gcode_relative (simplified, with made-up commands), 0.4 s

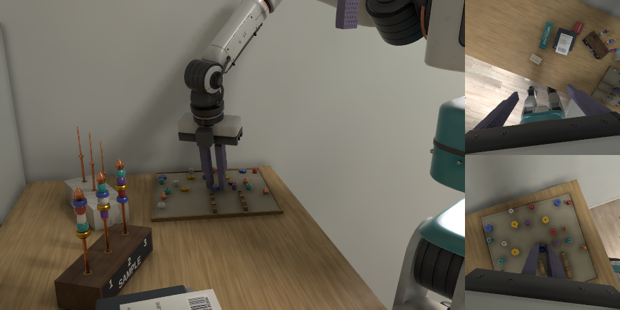R 165 -582 28, -22 -14 -97, -53 85 0, 19. L 370 -51 403, 0 0 -100, 0 -100 0, 128. Base. Camera 770 158 416, -63 -71 -32, -75 66 0

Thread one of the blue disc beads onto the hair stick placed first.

T1 G91 G1 X29.1 Y-19.2 Z60.7 A0.2 B0.1 C11.0 S13.7
